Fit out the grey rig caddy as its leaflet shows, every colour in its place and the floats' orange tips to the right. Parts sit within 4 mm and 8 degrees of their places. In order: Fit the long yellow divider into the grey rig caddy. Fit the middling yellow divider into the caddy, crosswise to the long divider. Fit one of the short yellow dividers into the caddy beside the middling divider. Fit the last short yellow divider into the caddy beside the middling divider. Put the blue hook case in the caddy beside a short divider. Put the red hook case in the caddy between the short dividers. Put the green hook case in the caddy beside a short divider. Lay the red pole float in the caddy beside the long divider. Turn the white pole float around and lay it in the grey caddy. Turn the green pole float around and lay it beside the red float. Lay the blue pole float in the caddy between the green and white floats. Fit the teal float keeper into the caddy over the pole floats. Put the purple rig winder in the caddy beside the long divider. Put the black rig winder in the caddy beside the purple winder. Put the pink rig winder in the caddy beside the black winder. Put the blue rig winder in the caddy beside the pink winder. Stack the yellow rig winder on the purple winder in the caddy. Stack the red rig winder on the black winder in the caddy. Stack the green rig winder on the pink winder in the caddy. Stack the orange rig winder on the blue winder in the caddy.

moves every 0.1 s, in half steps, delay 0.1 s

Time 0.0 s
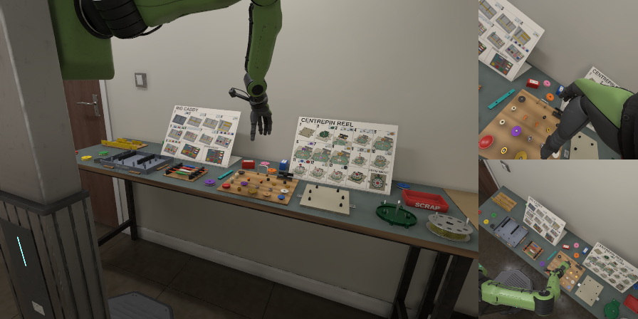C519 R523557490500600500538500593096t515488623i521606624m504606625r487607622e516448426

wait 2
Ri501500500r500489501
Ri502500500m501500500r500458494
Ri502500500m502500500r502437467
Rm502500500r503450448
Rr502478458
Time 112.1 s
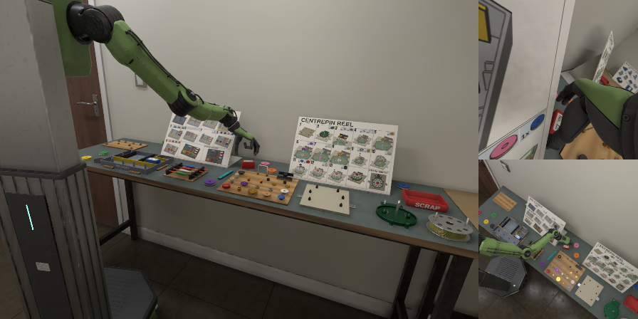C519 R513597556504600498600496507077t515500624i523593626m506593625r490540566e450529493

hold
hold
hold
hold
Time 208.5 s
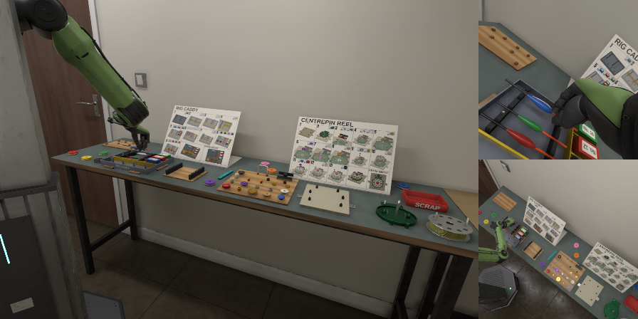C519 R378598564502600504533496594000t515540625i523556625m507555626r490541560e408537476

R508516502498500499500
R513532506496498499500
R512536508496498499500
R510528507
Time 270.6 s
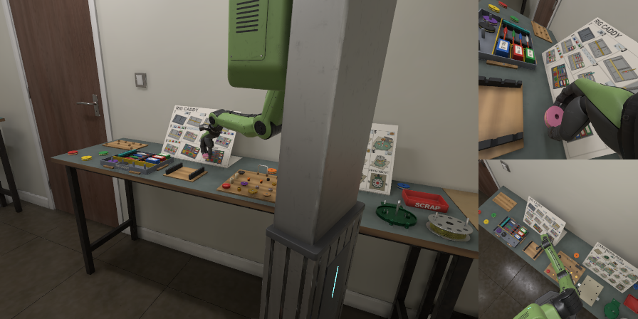C519 R466597545501600500450500587040t515518624i524573625m506573625r490542556e530543473

hold
B503500504
B513500516
B526501535
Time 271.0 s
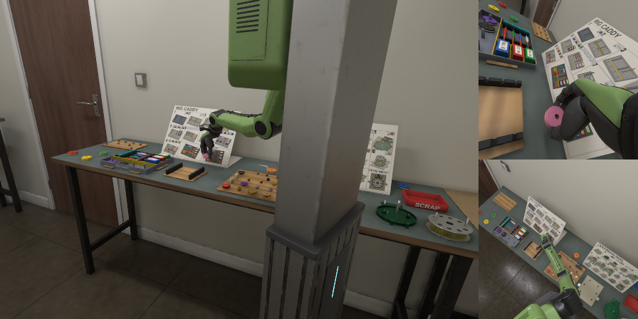C519 R466597545501600501450500587040t515518624i524573625m506573625r490542556e531544473

R493504502 B539502557
R487506502498500499500 B549504574
B555505580
B557506582
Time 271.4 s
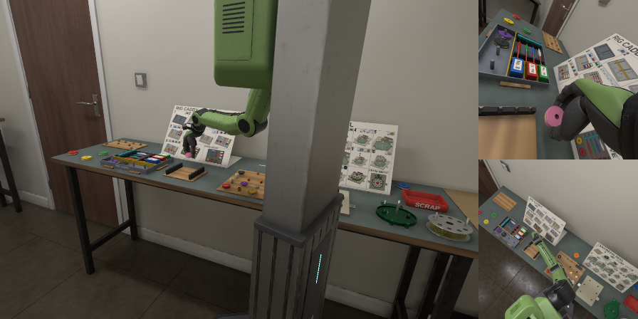C519 R438597546500600500441500581040t515518624i524573625m506573625r490542556e511544481

R501498498 B554505576
B547505566
R502498499 B537504551
R504498499 B524503533
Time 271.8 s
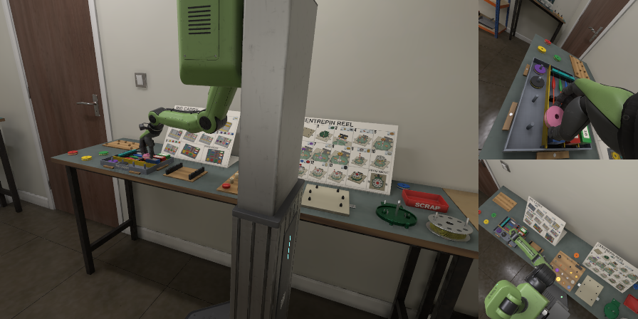C519 R391598537501600500426501567040t515518624i524573625m506573625r490542556e475543488

B511502512
R510496501
hold
hold
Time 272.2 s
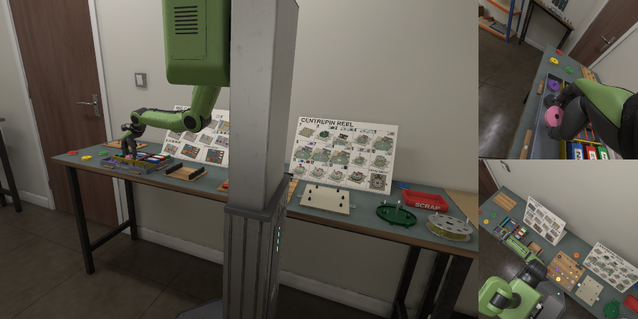C519 R378598532501600500422500562040t515518624i524573625m506573625r490542556e465543489

R496502499500500500500
hold
R498500499
hold
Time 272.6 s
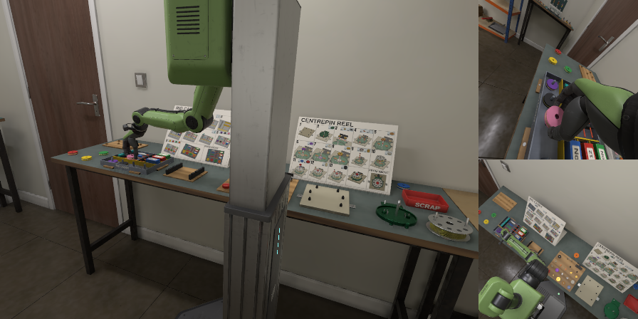C519 R378598533501600501422500563040t515518624i524573625m506573625r490542556e466544489

hold
Rt502518497r500501500
B500500500
R499506502
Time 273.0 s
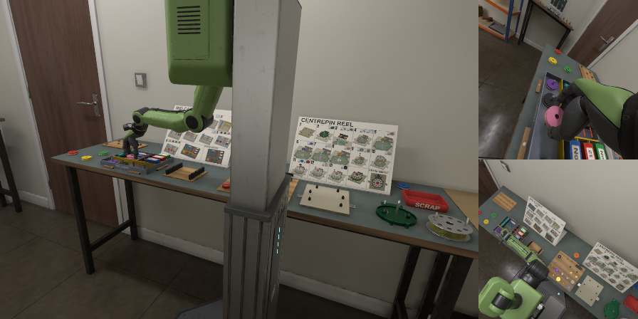C519 R379597533501600500422500563040t515518624i524573625m506573625r490543556e465543489

R500516508
R499520510
R500520508
R499514504
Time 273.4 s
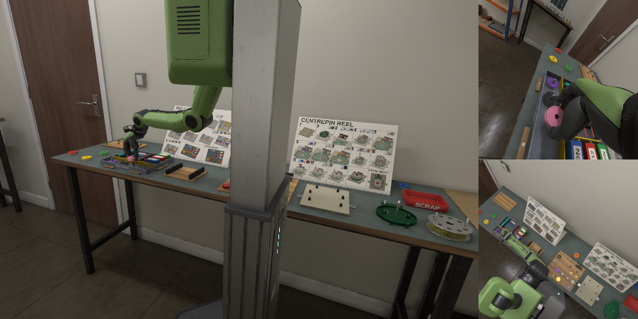C519 R379600534501600501422500563040t515517624i524573625m506573625r490543556e465543489

R500512500
R501510498
R502510499
R500506500
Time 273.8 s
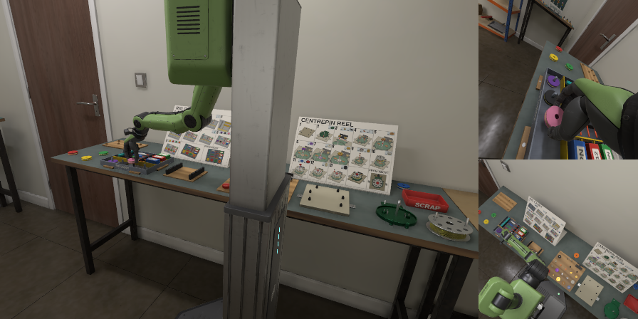C519 R378603534501600501422500563040t515517624i524573625m506573625r490543556e464543489

R500504500
hold
hold
R500512500
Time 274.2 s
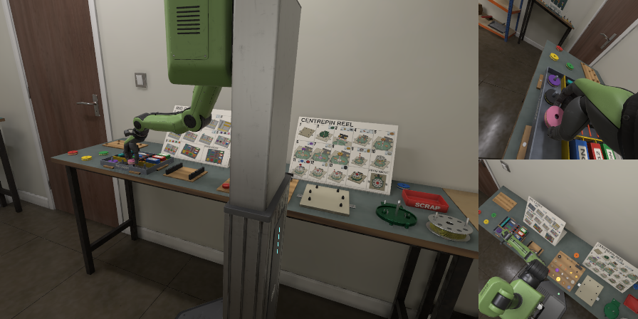C519 R378604534501600500422500563040t515518624i524573625m506573625r490543556e464543489

R500524500
R500528500
R500524500500500500500
R500518500
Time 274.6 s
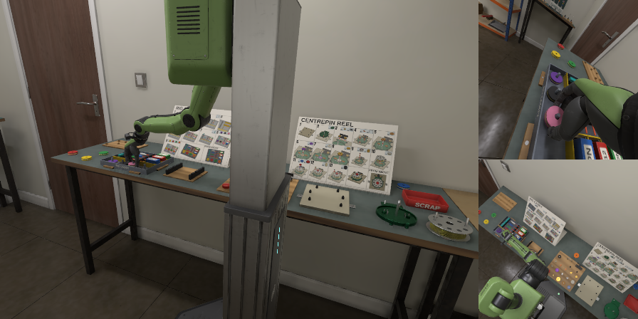C519 R379608534501600500422500563040t515518624i524573625m506573625r490543556e463542489

R500512500500500500500
R500506500
hold
hold
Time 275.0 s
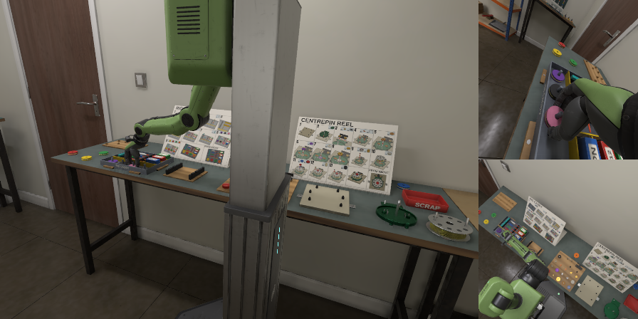C519 R379610534500600500422500562040t515518624i524573625m506573625r490543556e462542489

Rt501514498i499492499m500493498
Rt500505500i500497500m500498500
Rt500499500i500501500m500501500
Rt500498500i500502500m500502500
Rt500497500i500504500m500503500
Rt500497500i500504500m500504500
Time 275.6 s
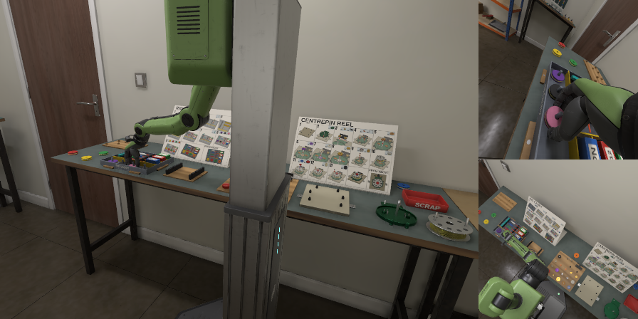C519 R379610534500600500422500562044t515515625i525574626m506575625r490543556e462542489

Ri500504500
Rt500499500i500502500
R500498500
R500488500
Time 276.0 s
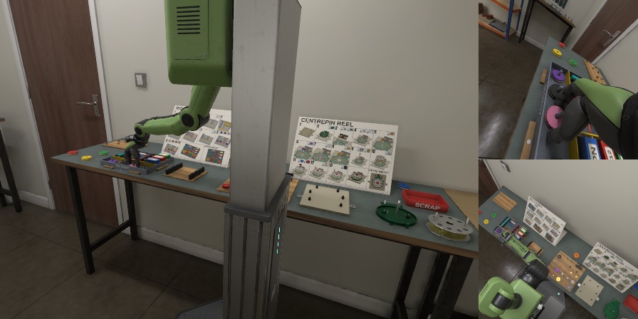C519 R379610534500600500422500562050t515513625i525578626m506578625r490543556e462542489

R500472500t500501500i500501500m500501500r500499502
R507456504501502498500i499501500r500499505
R521446508502506499500t500498500i499505500m500505500r500499505
R552454515503510497500t500496500r500499505
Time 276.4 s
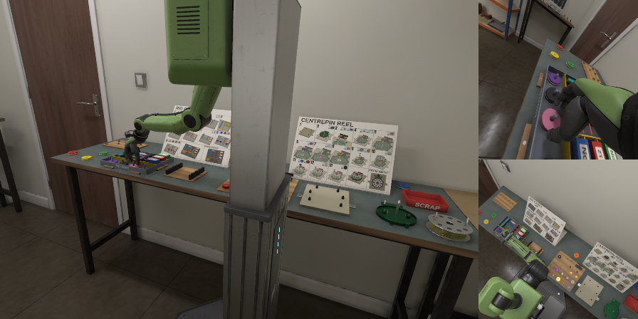C519 R379604535501600501423501563051t515513625i524579626m506579625r490542559e464543490

R581468521504512495500t500497500i500504500r500499505
R600476520504514493500r500499504
R604478515505512491500r500499503
R604478507507512491500
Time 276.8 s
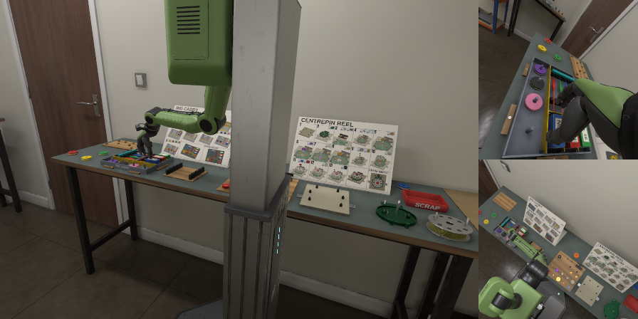C519 R396597539505600503429501570058t515510625i524584626m506583625r490541565e478546492

R602476500506510493500
R600472491506510493500
R598470486504508493500
R582472482504506493500
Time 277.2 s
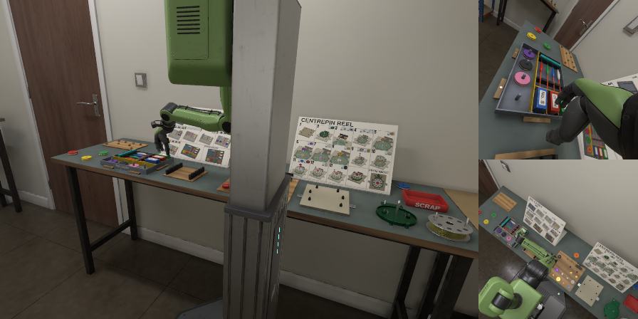C519 R417592539510599507434501575058t515510625i524584626m506583625r490540566e498546495

R561478482504504495500
R532488489501502496500
hold
hold
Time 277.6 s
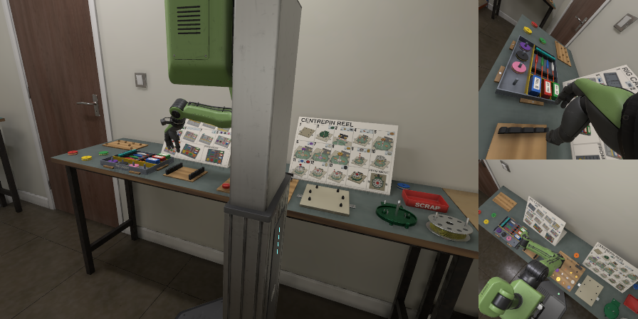C519 R428588536513599509436501577058t515510625i524584626m506583625r490540566e511543498

hold
hold
B495500497
B487500492
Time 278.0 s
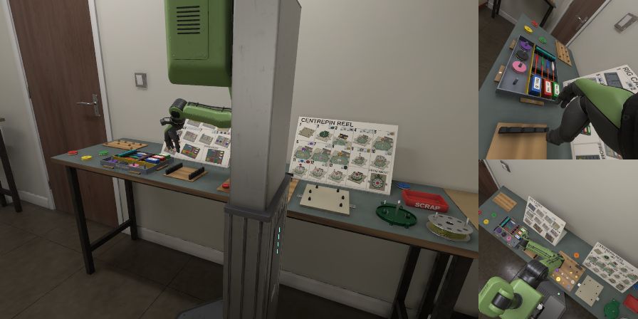C519 R428588536513599509436502577058t515510625i524584626m506583625r490540566e511543498

B476500486
B466500482
B457501477
B449501472
